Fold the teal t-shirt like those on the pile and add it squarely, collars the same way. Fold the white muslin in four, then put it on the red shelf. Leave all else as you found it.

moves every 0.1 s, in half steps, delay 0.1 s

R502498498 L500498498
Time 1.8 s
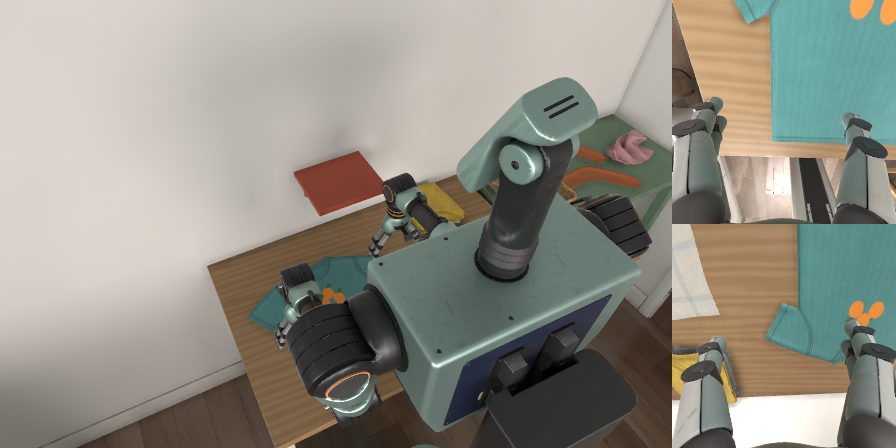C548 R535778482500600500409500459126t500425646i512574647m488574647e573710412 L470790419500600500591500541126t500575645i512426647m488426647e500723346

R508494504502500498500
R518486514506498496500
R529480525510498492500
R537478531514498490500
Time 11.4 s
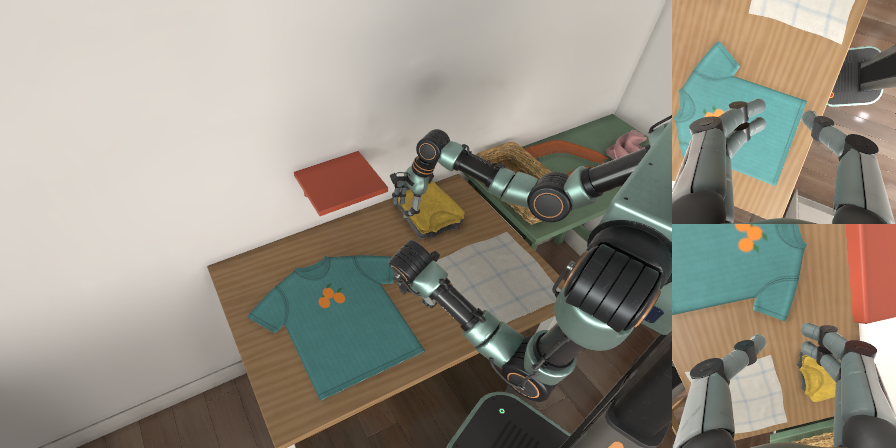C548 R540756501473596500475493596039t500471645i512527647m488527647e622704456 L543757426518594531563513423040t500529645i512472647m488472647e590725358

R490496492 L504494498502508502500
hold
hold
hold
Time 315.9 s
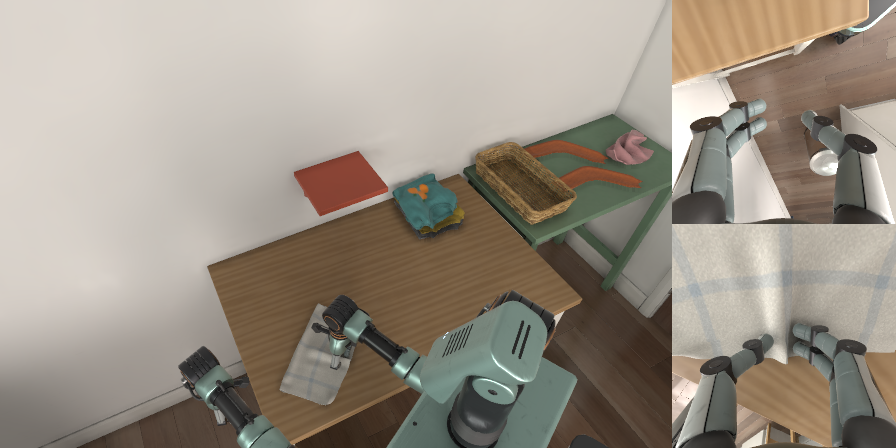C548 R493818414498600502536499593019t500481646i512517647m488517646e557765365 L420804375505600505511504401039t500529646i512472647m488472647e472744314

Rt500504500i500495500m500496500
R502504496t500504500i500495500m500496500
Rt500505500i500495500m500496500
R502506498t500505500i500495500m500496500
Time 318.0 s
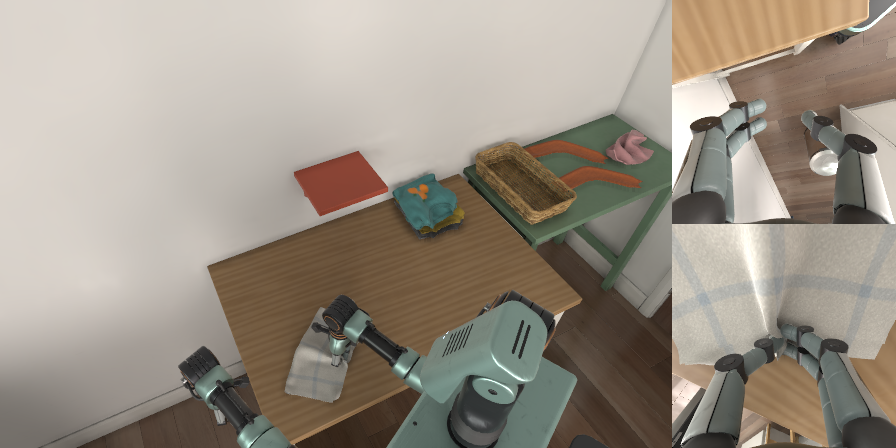C548 R493817415498600502536499593000t500492646i512505647m488505647e557765365 L420804375505600505511504401039t500529646i512472647m488472647e472744314

hold
hold
R502496498498500504500
R504494496494500510500
R506492498490500514500
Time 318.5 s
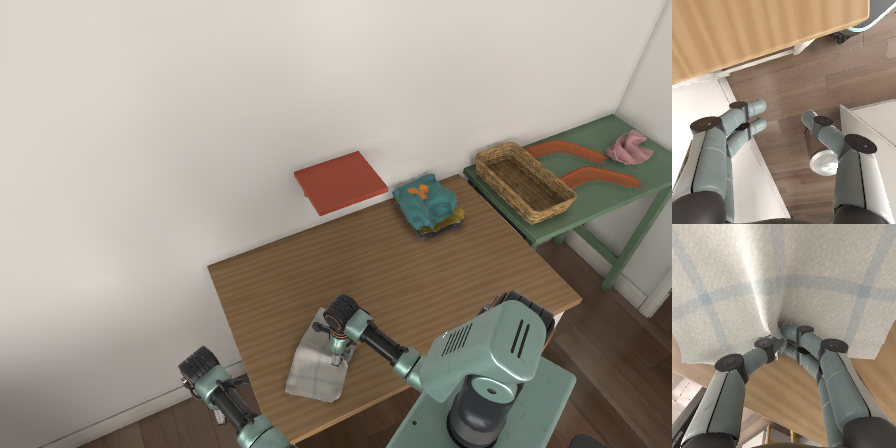C548 R493817414496600501536501593000t500492646i512505647m488505647e558766365 L420804375505600505511504401039t500529646i512472647m488472647e472744314

R506490500488500518500
R506488502485500522500
R506490502485500524500
R506490502485500526500m500490495
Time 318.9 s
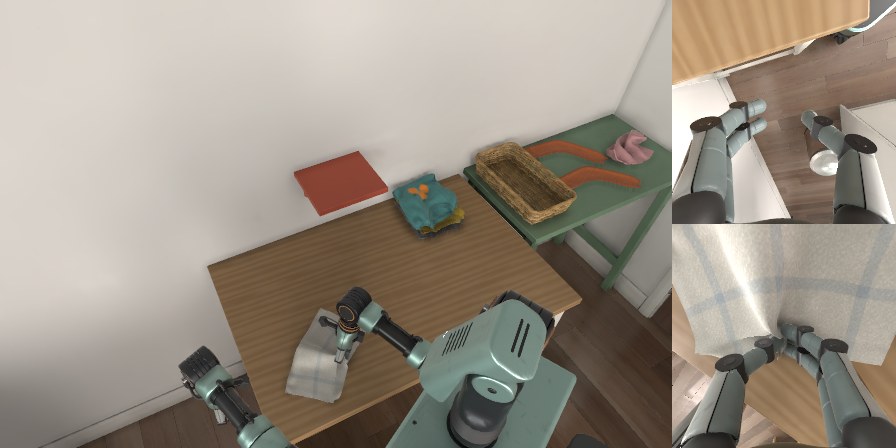C548 R494815415482598491534514593000t500492646i512505647m488505647e566766370 L420804375505600505511504401039t500529646i512472647m488472647e472744314

R506492502483500526500
R506496502483500526500
R506500502483500526500
R506500500483500526500
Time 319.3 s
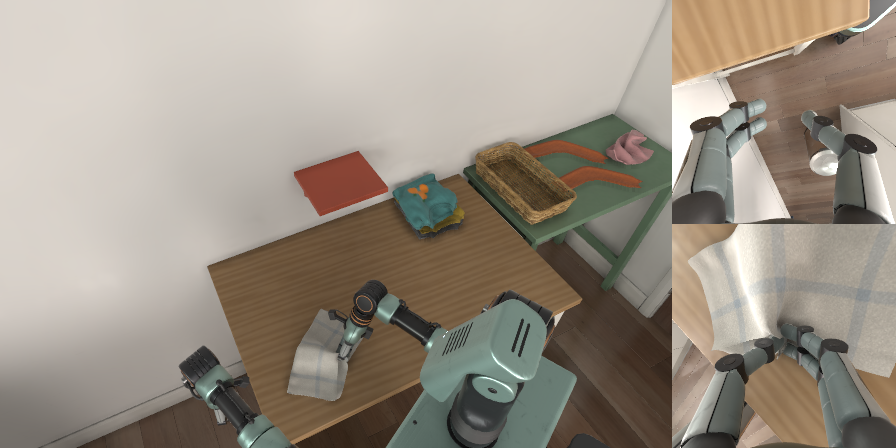C548 R494814415464591480530531590000t500492646i512504647m488505647e577765377 L420804375505600505511504401039t500529646i512472647m488472647e472744314

R506500500485500526500
R504502500485500526500
R504502500483498526500
R504502502485498524500
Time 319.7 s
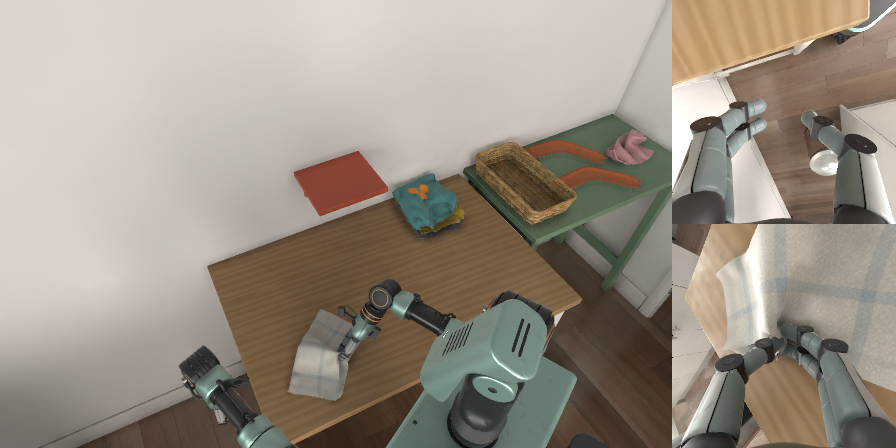C548 R495815415449580470523546586000t500492646i512504647m488505647e587762383 L420804375505600505511504401039t500529646i512472647m488472647e472744314

R506502502488500520500
R504500498490500516500
R502500498492500512500
hold
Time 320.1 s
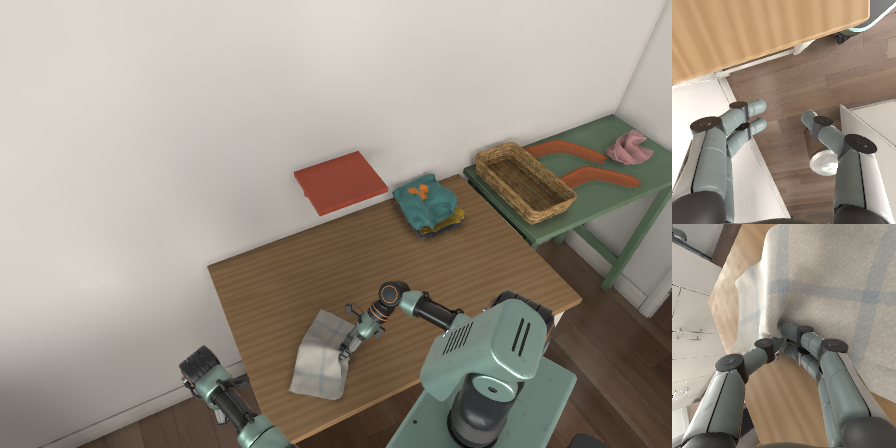C548 R495815416439570463515557581000t500492646i512504647m488504647e591760386 L420804375505600505511504401039t500529646i512472647m488472647e472744314

hold
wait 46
R498498496 B500500499
R496498496 B500500498
R492496496500498500500 B500500496
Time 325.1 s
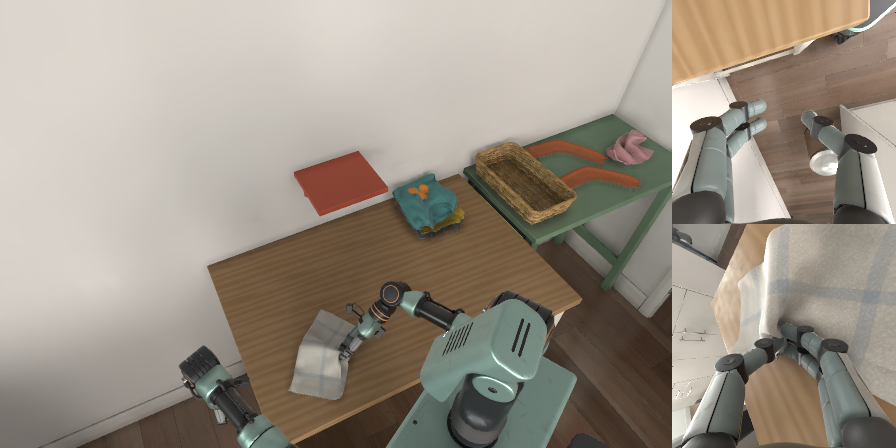C548 R495815416438568462515558580000t500492646i512504647m488504647e591760386 L420804375505600505511504401039t500529646i512472647m488472647e472744314

R490498494 B500500493
R486498492500496500500 B499500491
R484498490 B499500490
R482496490502496500500 B499500489
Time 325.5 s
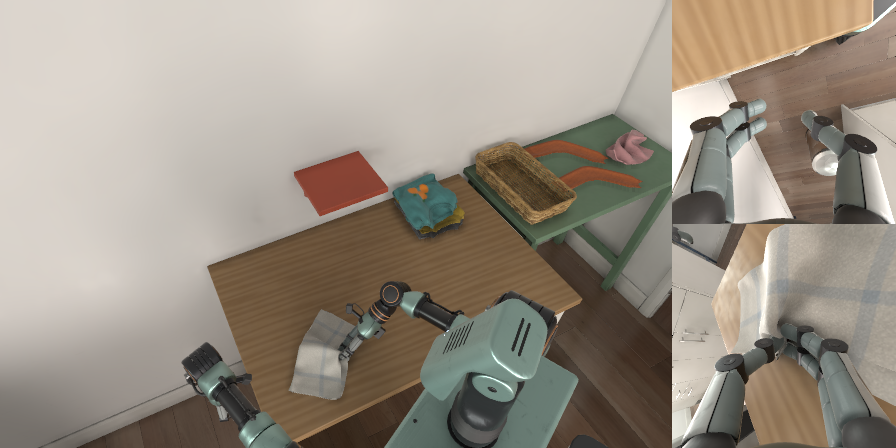C548 R495815416438568462515558580000t500492646i512504647m488504647e590761385 L422804378505600504509504401039t500529646i512472647m488472647e472744315

R478498487500494500500 B500500487
R474498487500494500500 B499500485
R470498487500492500500 B499500483
R472498485500492500500 B499500482
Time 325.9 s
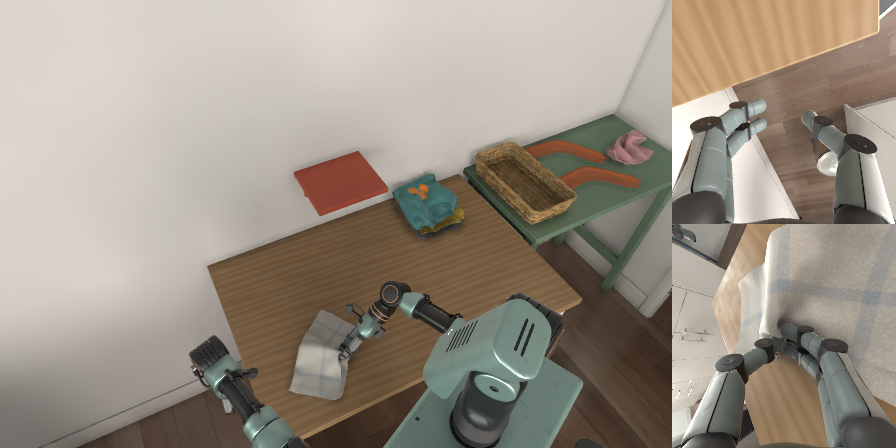C548 R495815416437568462515558580000t500492646i512504647m488504647e588762382 L425804382505600504506504400039t500529646i512472647m488472647e473744318

R468496483500492500500 B499500480
R466498483502492500500 B499499480
R464498483502492500500 B499499479
R464498481500492500500 B499500478
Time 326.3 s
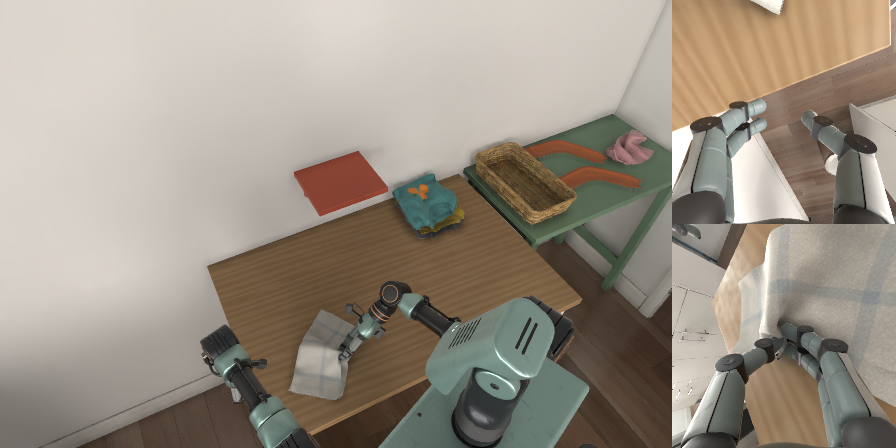C548 R495815416438568462514558580000t500492646i512504647m488504647e585764379 L430804389505600504500504400039t500529646i512472647m488472647e474744322

R462498483500492500500 B499500477
R461498479500490500500 B499500476
R460498481500490500500 B499500476
R460498481500490500500 B499500476
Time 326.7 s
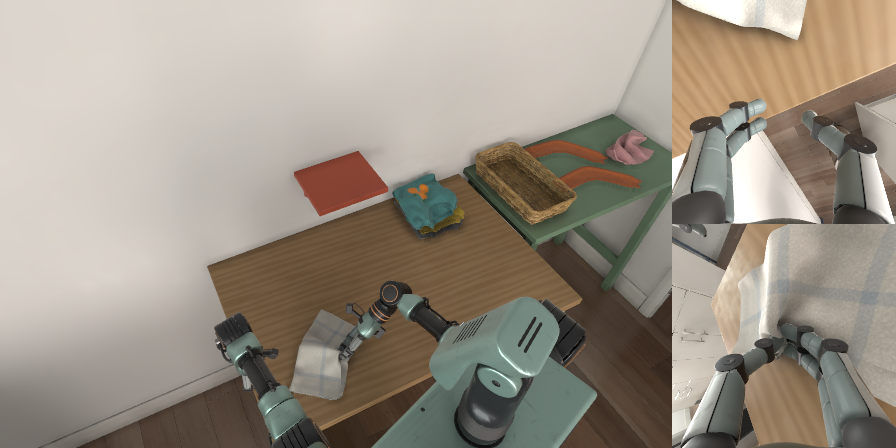C548 R495815416437568462515558580000t500492646i512504647m488504647e582764376 L437804397505600504493504400039t500529646i512472647m488472647e476744327

R459496479500490500500 B499500475
R460496481500490500500 B499500475
R460498481502490500500 B498500476
R460498481502492500500 B498500477
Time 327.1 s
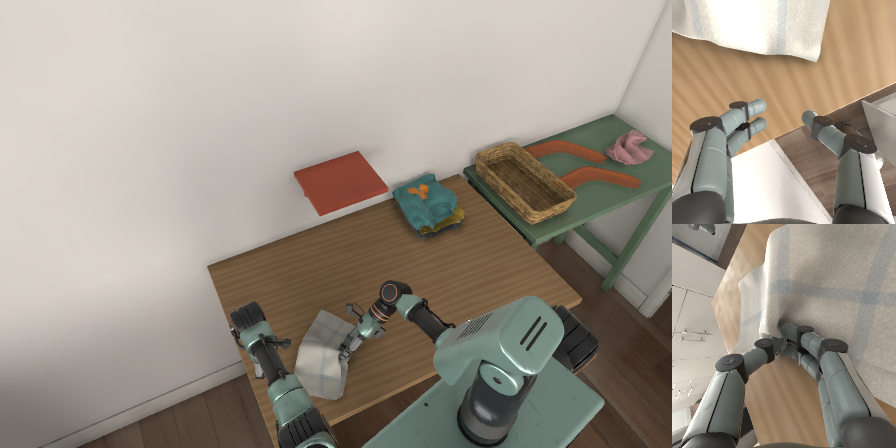C548 R495815416437568462514558580000t500492646i512504647m488504647e578763374 L445804405506600503486504401039t500529646i512472647m488472647e479744332

R462496481500492500500 B499500477
R462496481500490500500 B499499477
R462500483500490500500 B499499477
R464498483500492500500 B499500478
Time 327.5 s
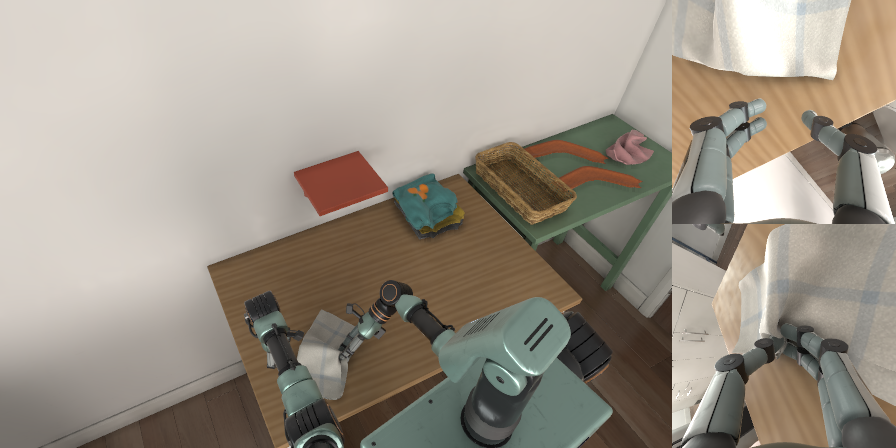C548 R495815416437568462515558580000t500492646i512504647m488504647e575761372 L453804411506600503479504402039t500529646i512472647m488472647e482744337

R468498483500494500500 B499500479
R468496483500492500500 B499500481
R472498485502492500500 B499500482
R472496487502494500500 B499500483
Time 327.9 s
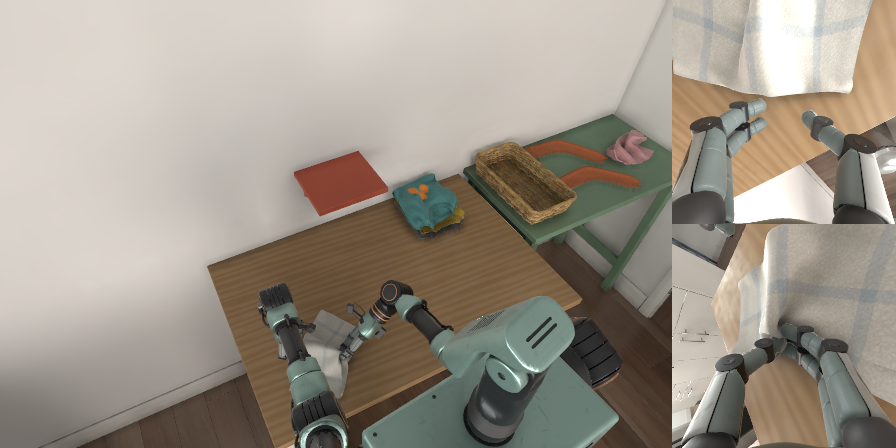C548 R496815416437568462515558580000t500492646i512504647m488504647e574759371 L460804417506600502473504404039t500529646i512472647m488472647e485744341

R476498487500494500500 B499500485
R478498489500494500500 B500500487
R482498490500496500500 B500500488
R484498492500498500500 B499500490
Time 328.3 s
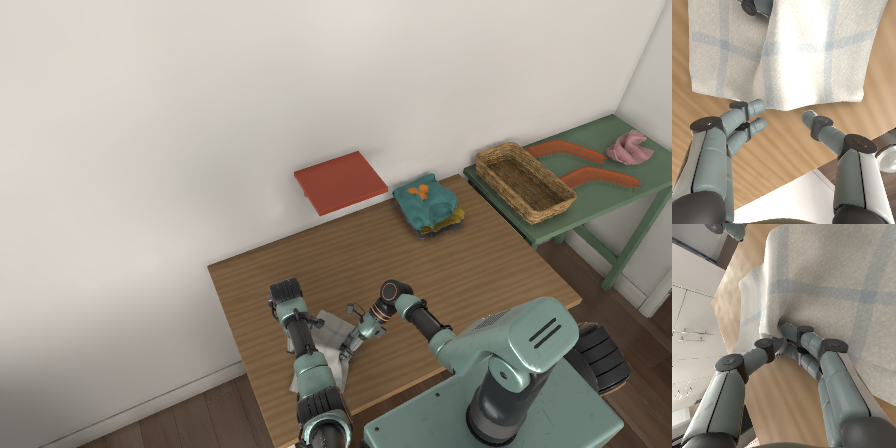C548 R496815416437568462514558580000t500492646i512504647m488504647e572758371 L466804421506600502468504405039t500529646i512472647m488472647e487744344

R486498494500498500500 B499500492
R490496494500498500500 B500500494
R494498494500498500500 B500500495
hold
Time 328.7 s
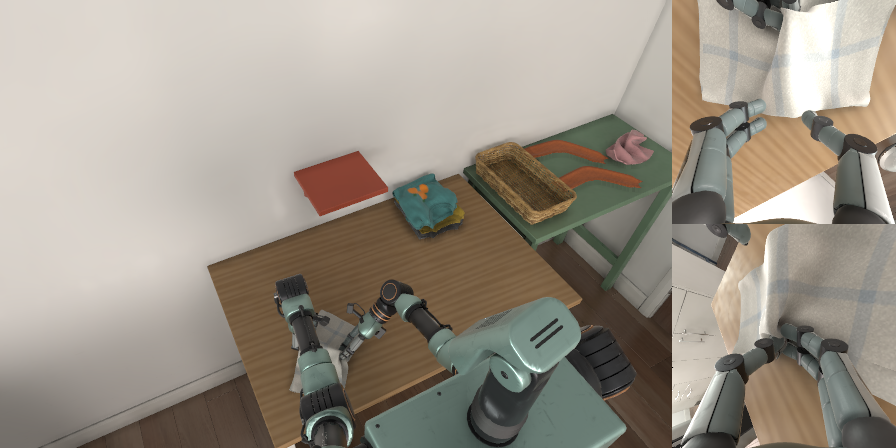C548 R496815416437568463515558580000t500492646i512504647m488504647e572756371 L469804423506600502466504406039t500529646i512472647m488472647e488744345

R500498498
R500496498
hold
hold
hold
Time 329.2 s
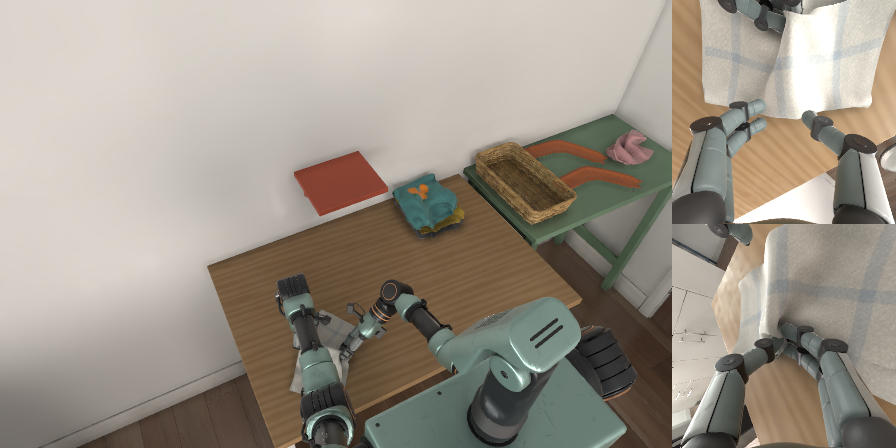C548 R496815416437568463515558580000t500492646i512504647m488504646e572756371 L469804424506600502466504406039t500529646i512472647m488472647e488744346

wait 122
L500504498
L500510496500500502500
L500516496
L500522496500500502500
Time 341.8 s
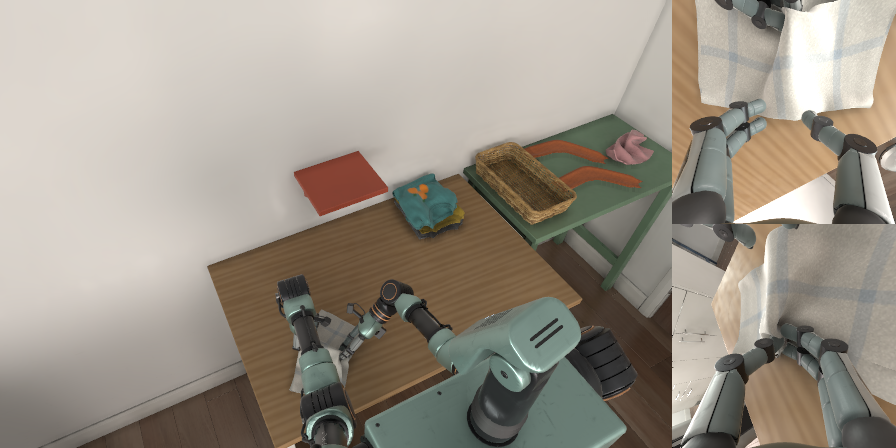C548 R496815416437568463515558580000t500492646i512504647m488504646e572756371 L469806423506600502466504406039t500529646i512472647m488472647e488744345

L500526496502500502500
L500528498502500504500
L500528498
L500526498500500502500
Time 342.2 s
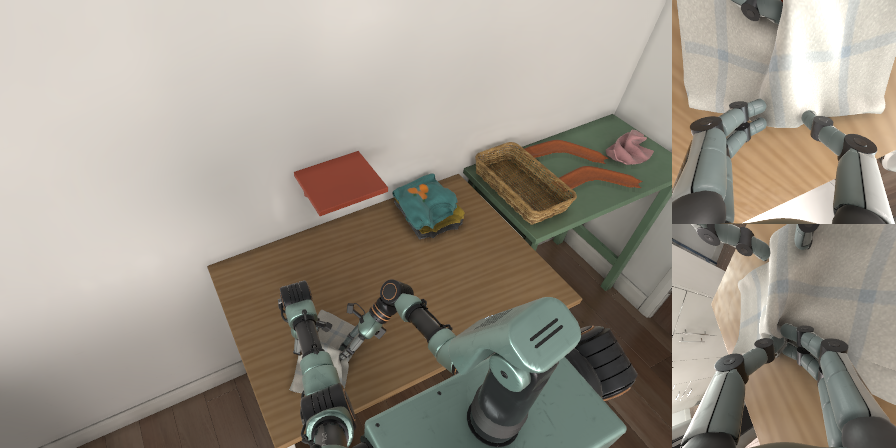C548 R496815416437568463515558580000t500492646i512504647m488504646e572756371 L469812423504600502465503406039t500529646i512472647m488472647e488745345

L500522496500500502500
L500518496
hold
hold
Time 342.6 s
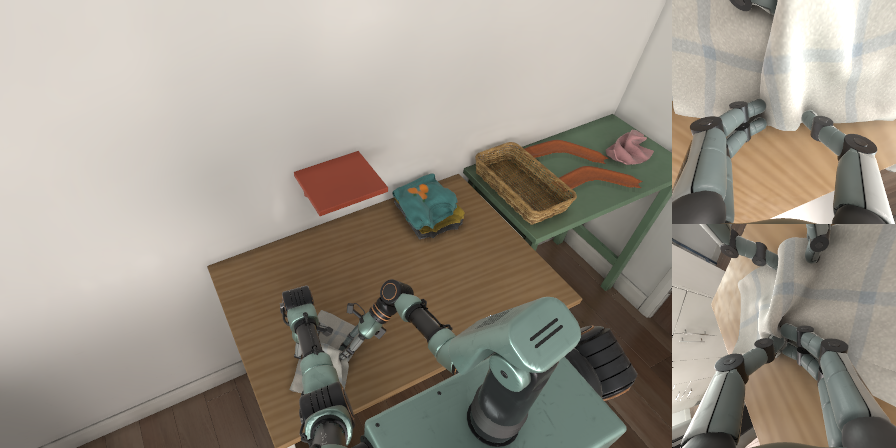C548 R496815416437568463515558580000t500492646i512504647m488504646e572756371 L469817423503600502465503406039t500529646i512472647m488472647e487744346

hold
L502498498
hold
L500500498
L500502498
L500504498
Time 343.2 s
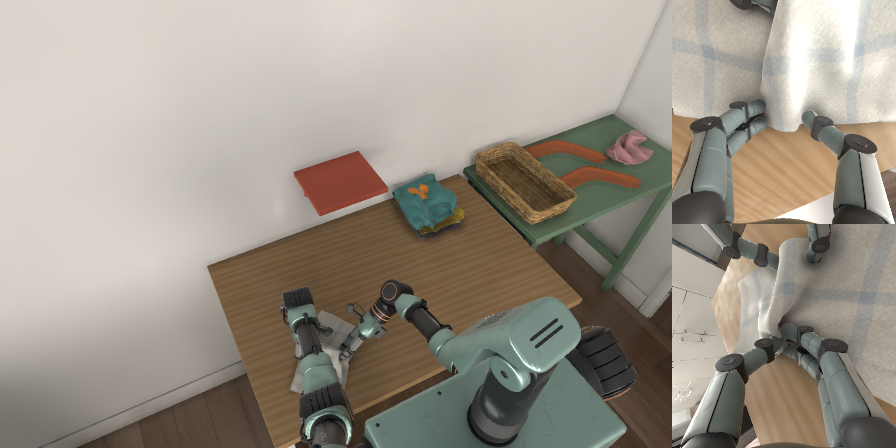C548 R496815416437568463515558580000t500492646i512504647m488504646e572756371 L469817423503600502465503406039t500529646i512472647m488472647e487744346

L502506498
L502508498
L502510498
L500508496
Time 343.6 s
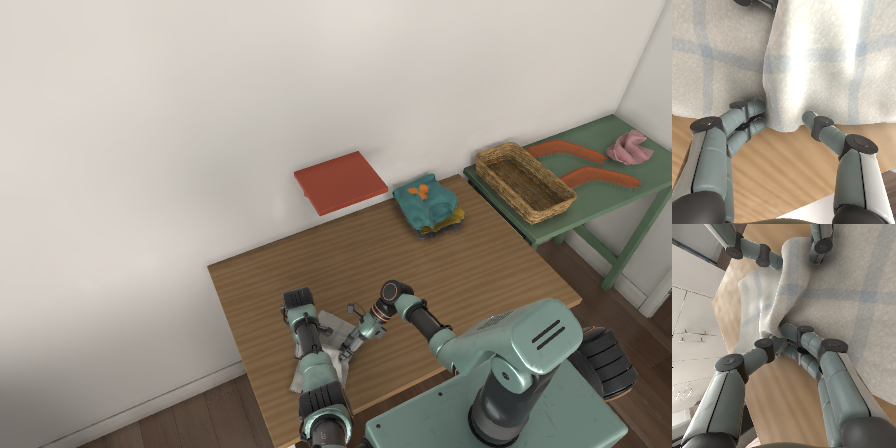C548 R496815416437568463515558580000t500492646i512504647m488504646e572756371 L469817423502600502465503406040t500529645i512472647m488473647e487743346

hold
hold
L500506496502500500500
hold
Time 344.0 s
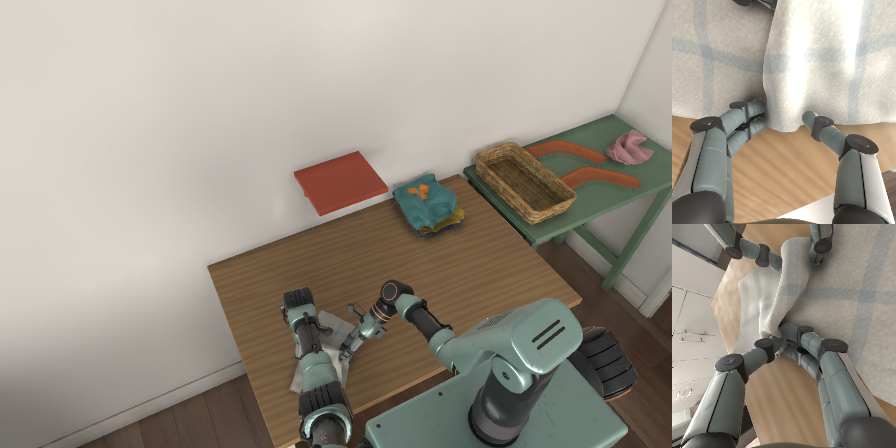C548 R496815416437568463515558580000t500492646i512504647m488504646e572756371 L469817423502600502466502406040t500529645i512472647m488473647e487743346

hold
hold
hold
hold
hold
hold
hold
hold
hold
hold
hold
hold
hold
hold
Lt500500501
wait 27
Lt500499500
hold
hold
Lt500500499
Lt500501500
Lt500499500i500501500m500501500
Lt500496501i500505500m500505500
hold
L502508496i500505500m500505500
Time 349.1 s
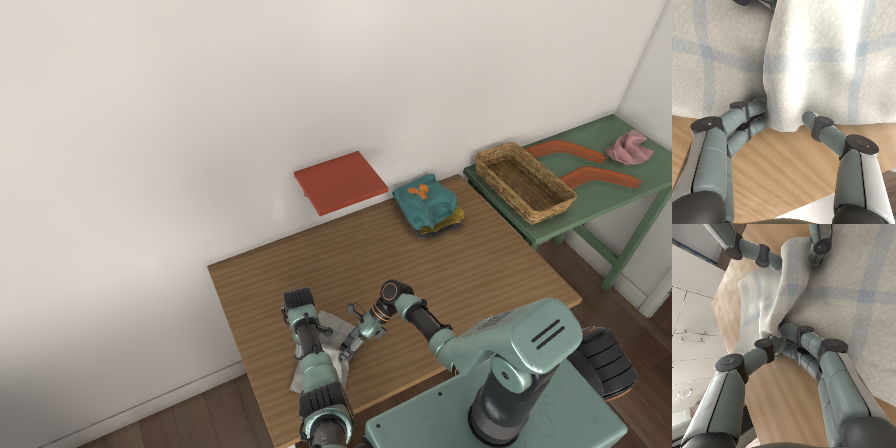C548 R496815416437568463515558580000t500492646i512504647m488504646e572756371 L469818423502600502466503406038t500528645i512473647m488473647e487744346

L502508498t500495500i500505500m500505500
Lt500495500i500505500m500505500
L502506498i500505500m500505500
L502506496t500495500i500505500m500505500
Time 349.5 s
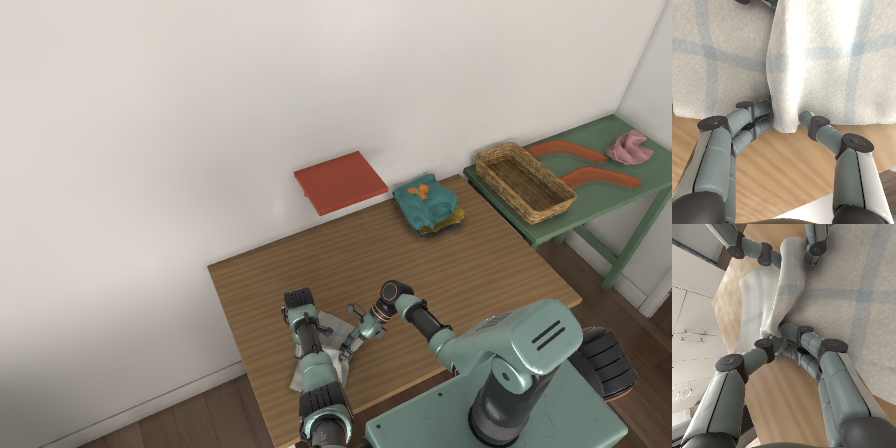C548 R496815416437568463515558580000t500492646i512504647m488504646e572756371 L469817423502600502466502406028t500524645i512479647m488479647e487743346

Lt500496500i500505500m500505500
Lt500496500i500505500m500505500
L502508496t500496501i500505500m500505500
Li500505500m500505500
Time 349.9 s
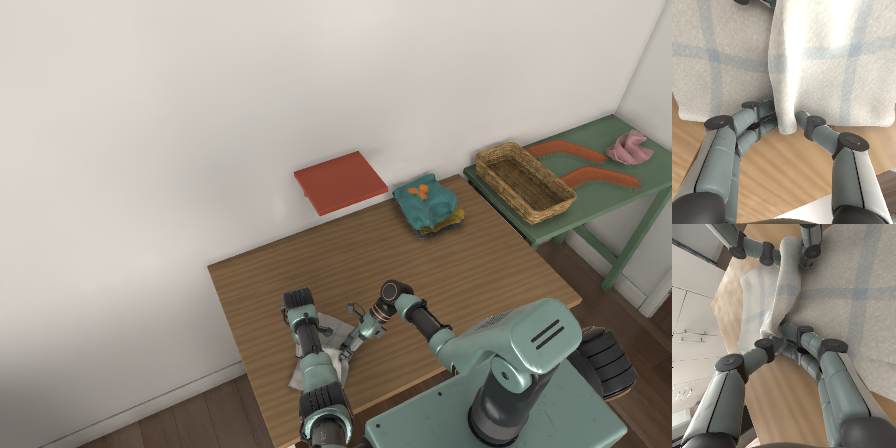C548 R496815416437568463515558580000t500492646i512504647m488504646e572756371 L469818423502600502466503406018t500520645i512485647m488485647e487744346

L502506496t500496501i500505500m500505500
Lt500496500i500506500m500505500
Lt500495500i500506500m500505500
Lt500496500i500506500m500505500
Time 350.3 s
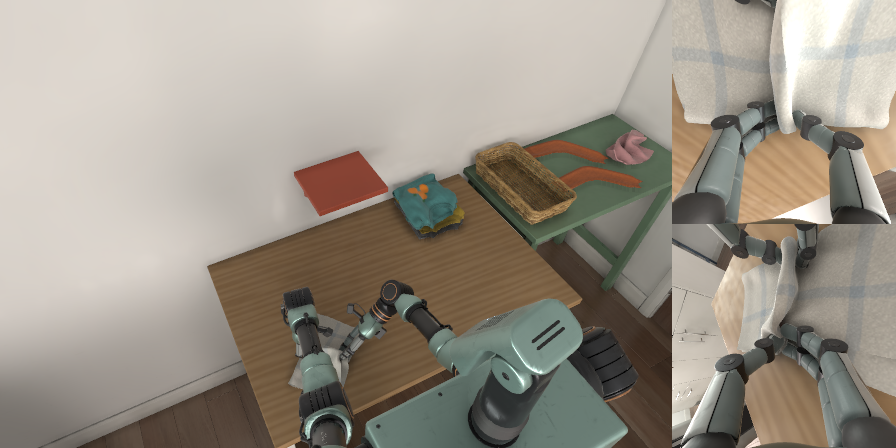C548 R496815416437568463515558580000t500492646i512504647m488504646e572756371 L469817423502600502466503406008t500515645i512490647m488490647e487744346

Lt500496501i500506500m500505500
Lt500496501i500506500m500506500
L502508494t500501500i500506499m500506499
Lt500497498i500504498m500504498
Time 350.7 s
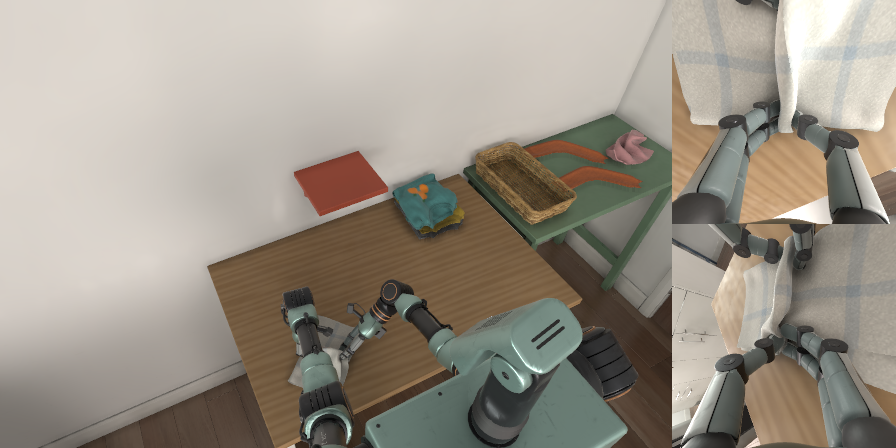C548 R496815416437568463515558580000t500492646i512504647m488504646e572756371 L469817424502600503466503406001t500512646i512494648m488494648e487744346

Lt500492497i500507497m500507497
Lt500489496i500509496m500508496
hold
Lt500486494i500512495m500511495
L502506494t500485494
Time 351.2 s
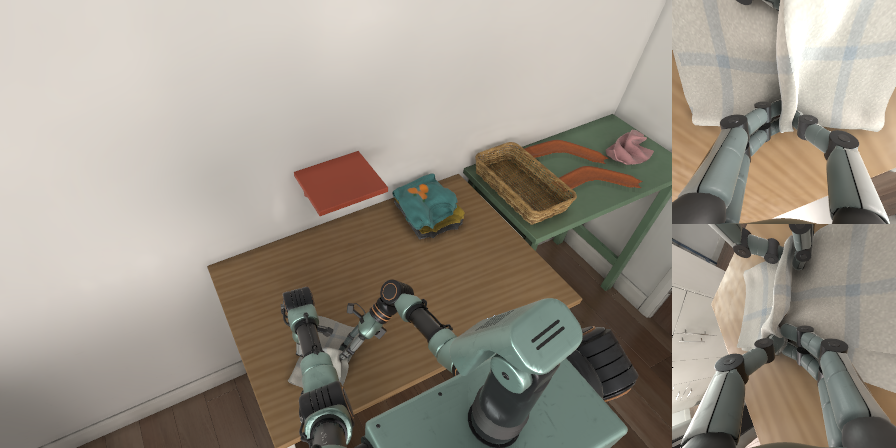C548 R496815416437568463515558580000t500492646i512504647m488504646e572756371 L469817424502600503466503406000t500512646i512496647m488495647e487744346

L502504494
hold
hold
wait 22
R500490500 L500496496500500498500
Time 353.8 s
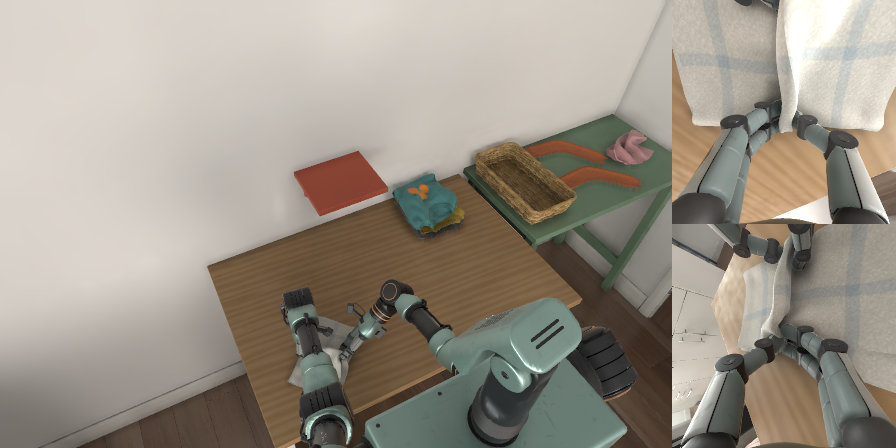C548 R496815416437568463515558580000t500492646i512504647m488504646e572756371 L469817424502600503466503406000t500512646i512495648m488495647e487744346

R500478502 L500484498502498496500
R498468504502500500500 L498470502506496494500i500512494
R498460506504498500500 L496460504508494492500
R498452508506498500500 L496452504510492492500
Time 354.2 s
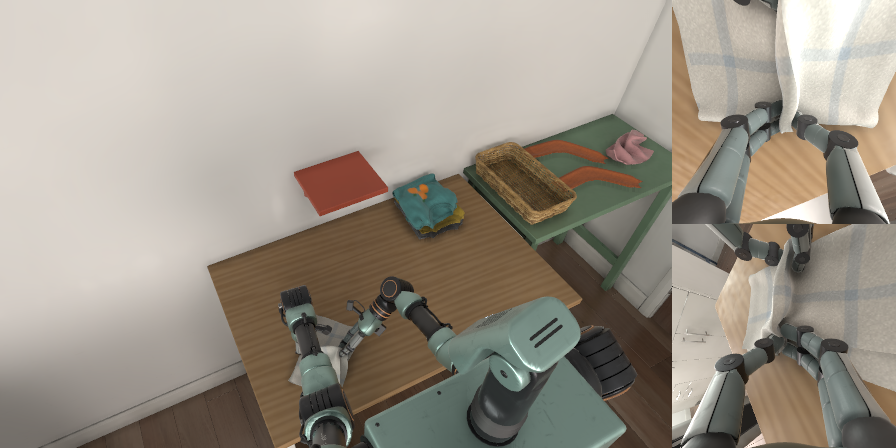C548 R495811417437568463515557580000t500492646i512504647m488504646e572756370 L469814424505600505467506406000t500512646i512496648m488495647e487745345

R496446512508498500500 L496446508512492492500
R496446514508496500500 L496448510514492494500
R496446516510496500500 L494448510514492494500
R496448518512496500500 L494448510514490494500
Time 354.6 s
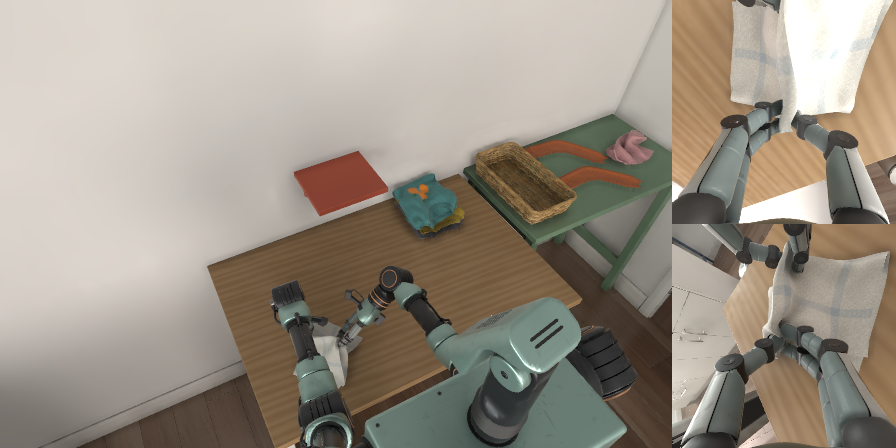C548 R495801419438570466514553584000t500492646i512504647m488504646e571756370 L468804426509599514473516405000t500512646i512496648m488495647e487748342

R496448518512496500500 L494448510514490494500
R498448518514494502500 L496450510514490496500
R500448518518494502500 L496450510514490496500
R499448520520494501500 L498450512514492494500
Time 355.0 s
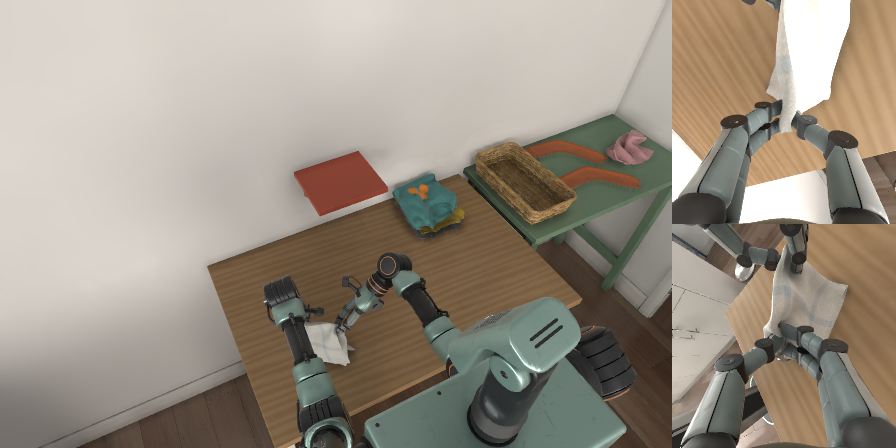C548 R494790424438573470510545589000t500492646i512504647m488504646e569754372 L466793429511596525481527406000t500512646i512496648m488495647e487749340

R499448522522492501500 L496450512514490494500
R497450522524490501500 L496452510514490494500
R497452520524490501500 L498454510514492494500
R500456518522492503500 L498458508514492494500
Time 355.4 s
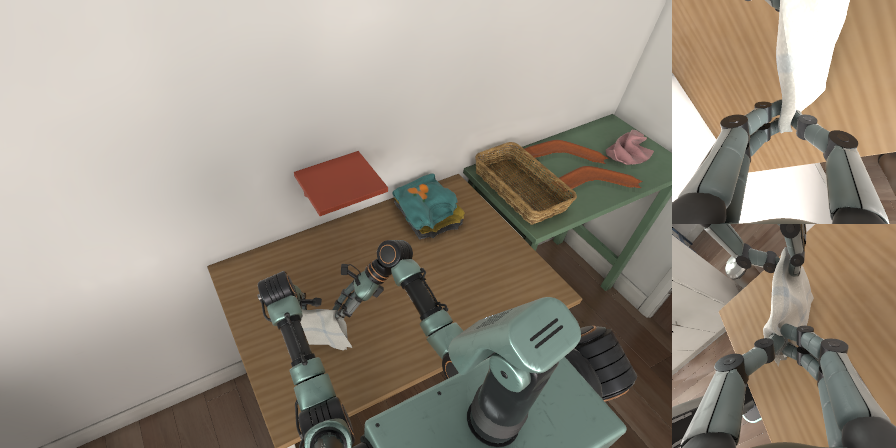C548 R493780429439577479505530595000t500492646i512504647m488504646e566753373 L466783432513592536489537408000t500512646i512496648m488495647e487750339

R502462518520494503500 L498464508512492496500
R502472512516494500500 L500472506508496498500
R500480508512496500500 L502478504506498498500
R500490504 L500488500
